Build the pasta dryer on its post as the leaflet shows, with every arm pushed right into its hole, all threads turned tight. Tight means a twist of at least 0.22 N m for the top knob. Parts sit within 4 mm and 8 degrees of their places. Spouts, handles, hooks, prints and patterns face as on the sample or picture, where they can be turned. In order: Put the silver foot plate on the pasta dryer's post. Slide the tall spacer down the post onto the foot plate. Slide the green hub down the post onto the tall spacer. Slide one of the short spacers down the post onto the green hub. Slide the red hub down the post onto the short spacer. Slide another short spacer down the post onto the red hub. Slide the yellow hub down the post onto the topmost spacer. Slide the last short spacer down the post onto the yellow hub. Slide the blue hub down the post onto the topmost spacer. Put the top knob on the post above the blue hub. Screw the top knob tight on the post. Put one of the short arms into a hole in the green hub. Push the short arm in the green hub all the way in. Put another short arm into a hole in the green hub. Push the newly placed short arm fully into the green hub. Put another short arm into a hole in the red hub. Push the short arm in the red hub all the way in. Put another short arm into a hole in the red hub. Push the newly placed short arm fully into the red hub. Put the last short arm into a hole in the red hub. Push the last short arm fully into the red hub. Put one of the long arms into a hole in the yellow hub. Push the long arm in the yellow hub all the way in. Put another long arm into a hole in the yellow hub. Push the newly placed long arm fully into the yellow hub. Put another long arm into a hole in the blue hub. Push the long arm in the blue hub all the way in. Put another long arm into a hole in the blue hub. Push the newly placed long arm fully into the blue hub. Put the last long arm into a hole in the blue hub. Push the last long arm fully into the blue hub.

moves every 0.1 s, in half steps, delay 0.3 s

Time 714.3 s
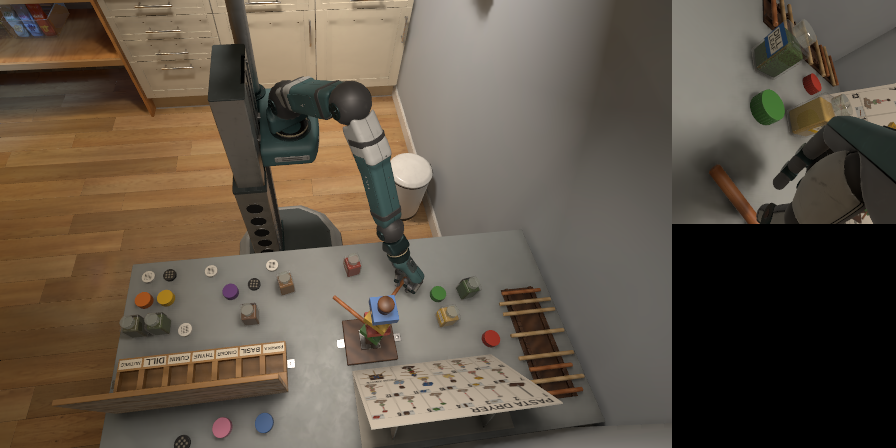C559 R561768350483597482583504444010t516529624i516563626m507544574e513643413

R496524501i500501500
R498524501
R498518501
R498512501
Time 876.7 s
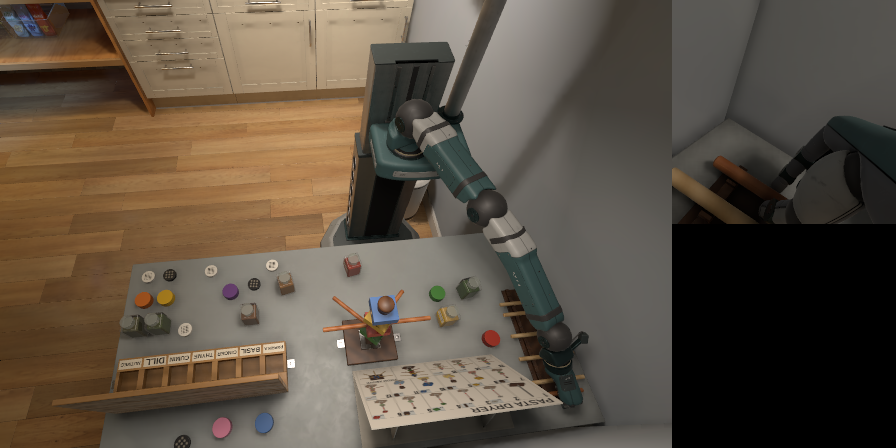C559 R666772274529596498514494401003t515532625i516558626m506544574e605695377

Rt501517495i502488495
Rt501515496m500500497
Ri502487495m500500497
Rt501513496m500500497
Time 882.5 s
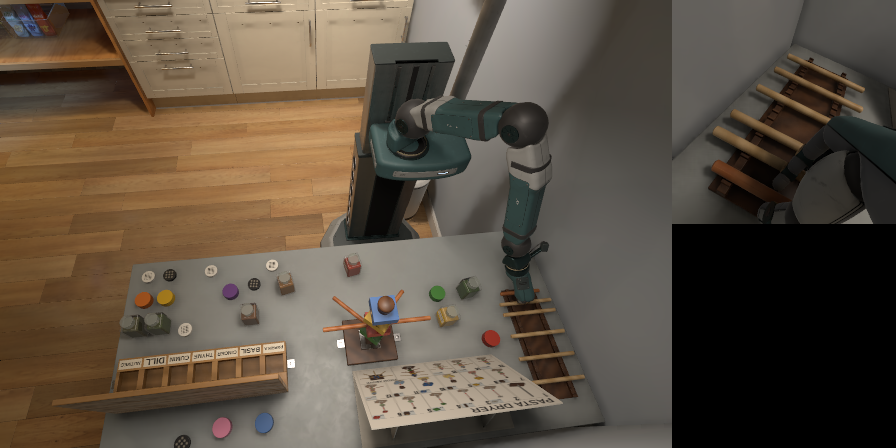C559 R656772348533592521510519402007t515530624i516561625m507543569e608641396

R494474496
R492460495497502499500i500500501m499501502
R492454497i500499500
R495458498i500498500
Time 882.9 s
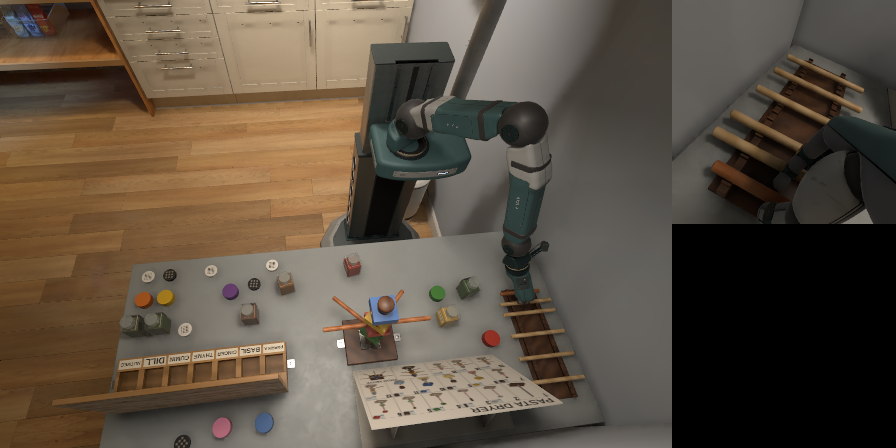C559 R656771348533592521510519402008t515530624i515564625m507543571e608640397

R497468499m500500501
R500482500
Rm500500501
hold
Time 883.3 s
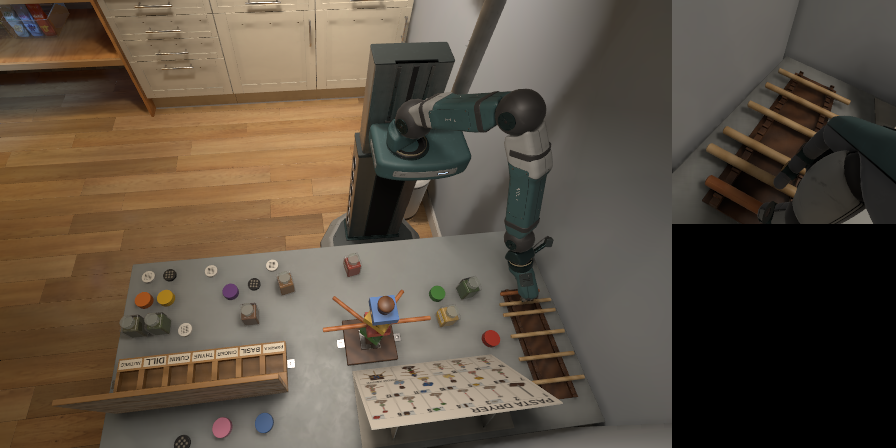C559 R655763347533592520509518402008t515530624i515564626m506544573e604634400

hold
Rt500499500i500502500m500500501
Rt500490502i500513502m500501512
Rt500475502i500525502m499510532
Rt500464500i503534500m497539547
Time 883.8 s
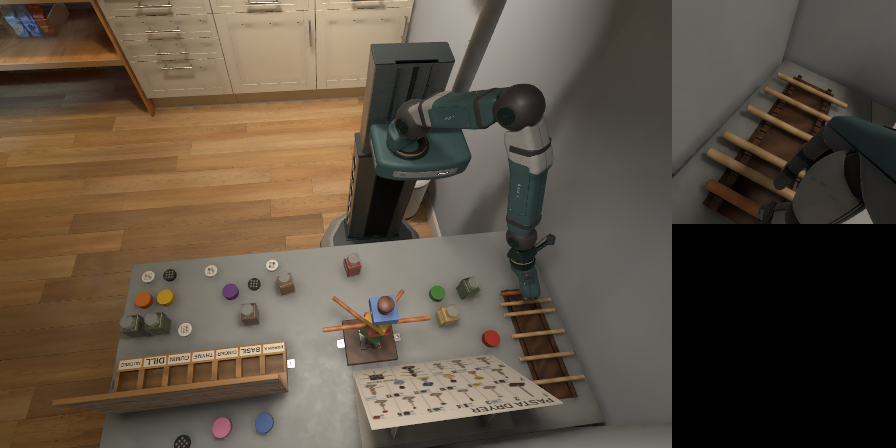C559 R655760347533592520509518402008t515530624i515563626m506544574e603633401

Rt500467497i502528497m497559538
Ri502518496m499552518
Ri504508498
Rm501510499
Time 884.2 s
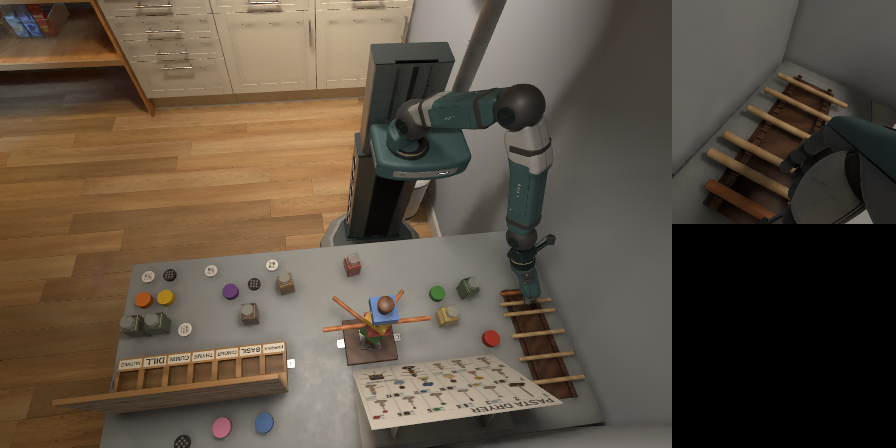C559 R655760347533592520509518402062t515502626i516593627m504564617e603633401

hold
hold
Rm500501500
R500500500501496502500t500516501i500488501m500488500
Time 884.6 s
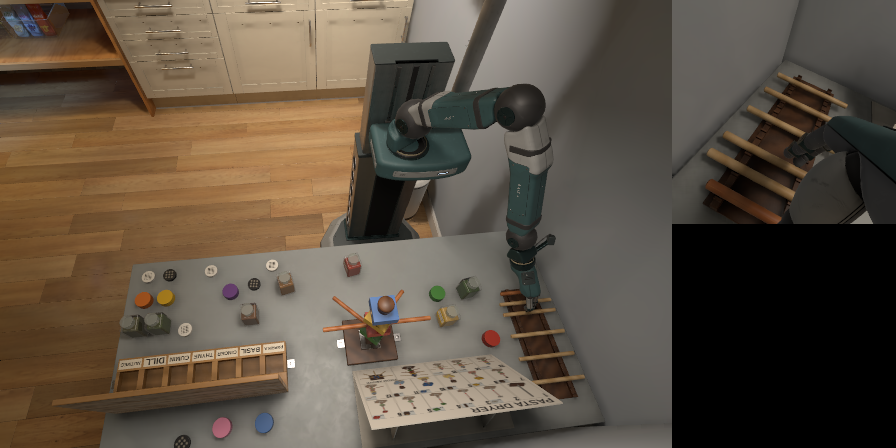C559 R655760347533592520509518402096t515488623i521605625m504605625e603633401

R499502503498490507500
R498502507497482510500t500514500i500487500m500488500
R497502510497478514500t500511500i500490500m500488500
R496502512496474517500t500513500i500489500m500488500
R496502512496470517500t500514500i500488500m500488500
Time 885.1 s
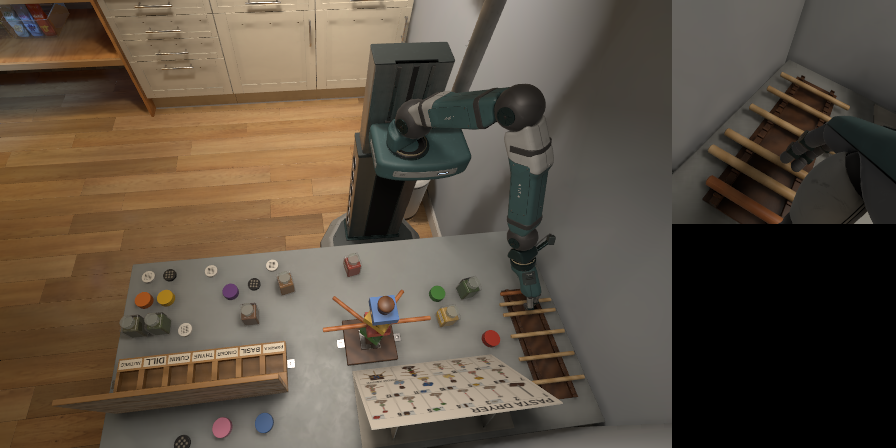C559 R654761347530593521513518402077t515502624i521594626m504595625e604633401

R497504514494468517500t500512500i500489500m500488500
R497504514494466517500t500510500i500488500m500488500
R497504514496466519500t500509500i500488500m500488500
R497502514496466519500t500509500i500488500m500488500
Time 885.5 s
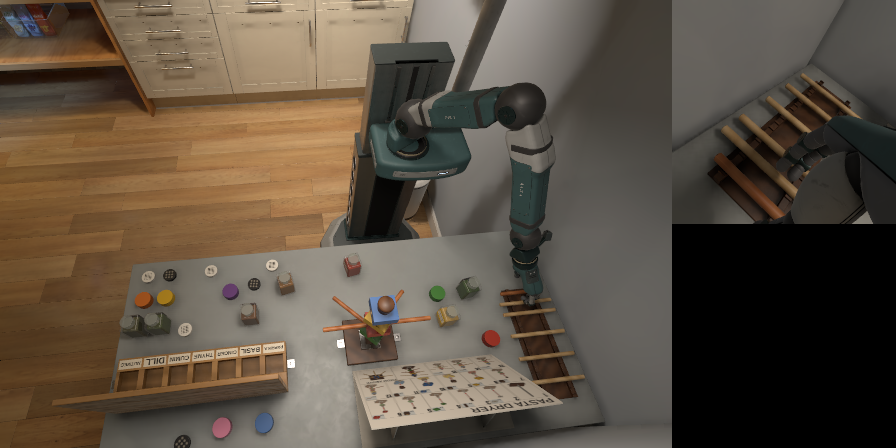C559 R653761349515596522530517406049t515516624i521580626m504581625e604632402

R497504514496466517500t500502500i500494500m500495500
R497504514495466515500t500503500i500496500m500495500
R497504514496466517500t500501500m500499500
R497504514496464517500t500505499i500495499m500498499
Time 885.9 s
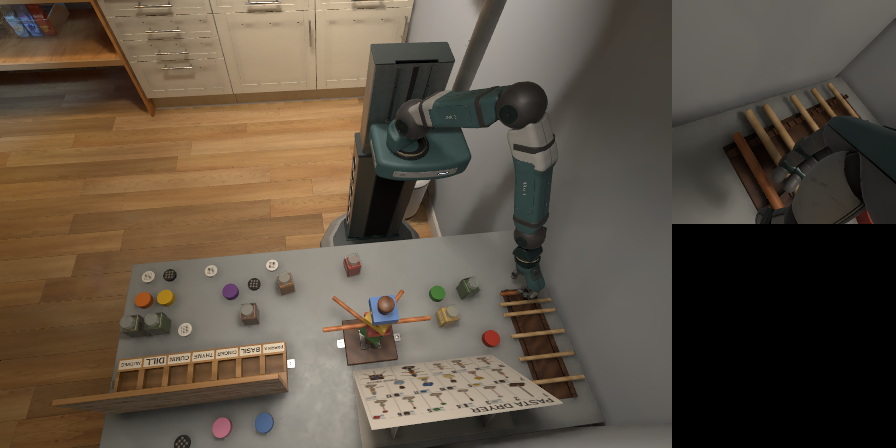C559 R652762352499598521547519414027t515526624i521568626m504568626e605632402

R496504517496464517500t500502499i500498499
R496504517497466514500t501506498i500496498m500497499
R495504515497466514500t500501500i501500500m500500501
R495506515497464514500t500505499i500498500m500499500
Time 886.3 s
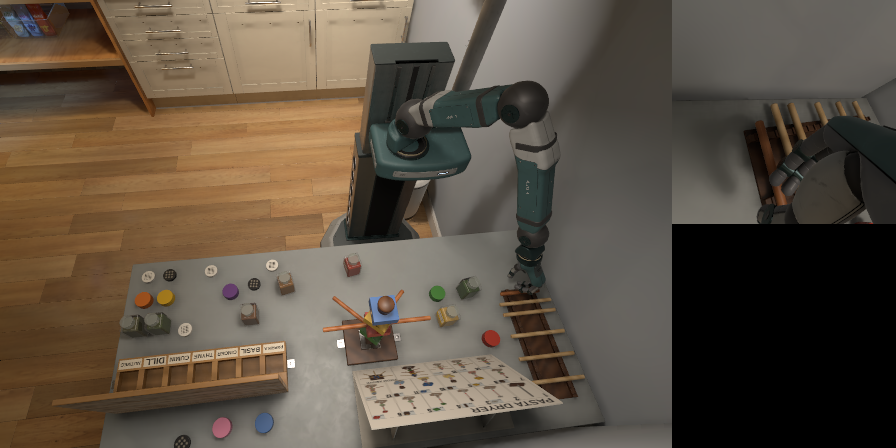C559 R650763355482597515567523430018t515530624i521562625m504564625e606632403

R495506515497464514500t501508498i500495499m500498499
R496506517497464514500t500498501i500503501m500501500
R496504517499464513500m500501501
R495504515499464513500
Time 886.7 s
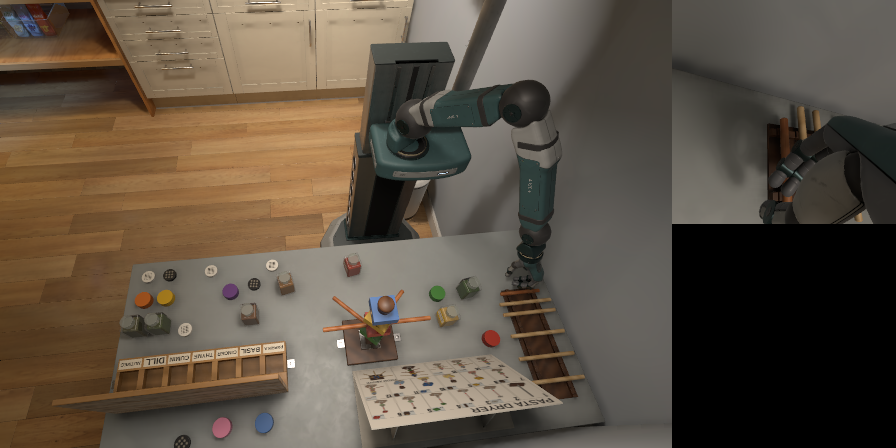C559 R649764358469595506580529448013t515534623i521560625m504563625e607633404

R495504515499464513500
R497504514498464511500
R499504513498464511500
R500504511498464511500
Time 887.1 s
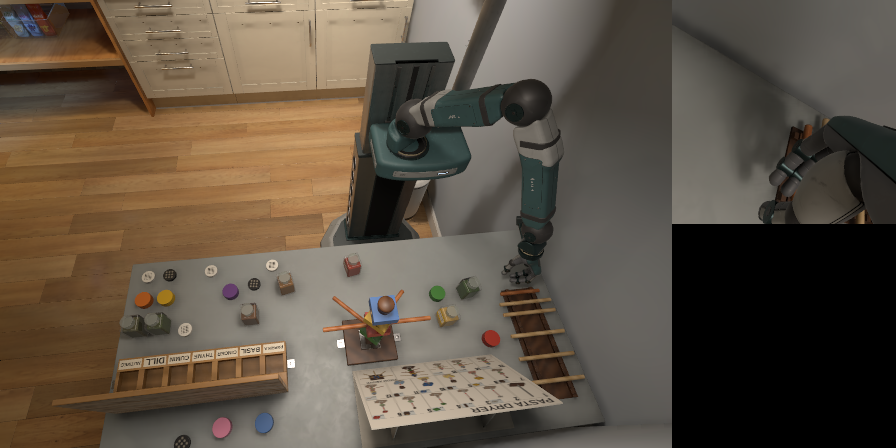C559 R647765360460591495588537469017t515531624i521563626m504563626e608633405

R499504509498464511500
R500504506500464511500
R502502506500464511500
R503500503500462511500
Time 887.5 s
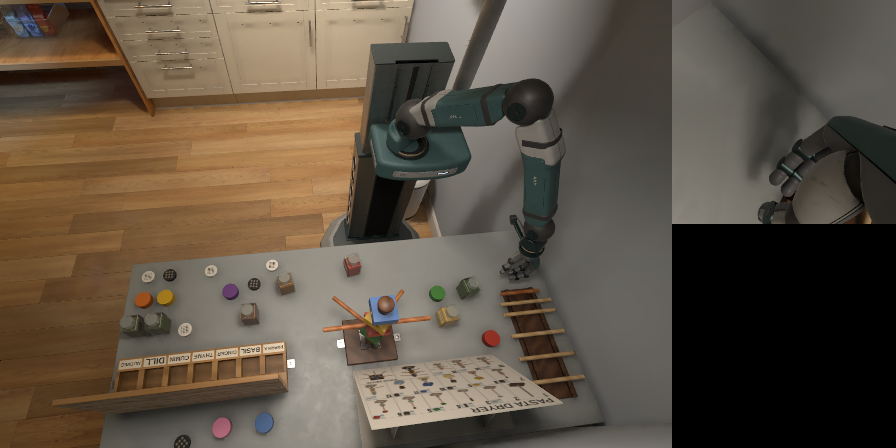C559 R647766362456588482590544492018t515531624i521563626m504563626e610633406

R503500503500462511500
R504502500499464509500
R506502500499464509500
R506500500499462509500
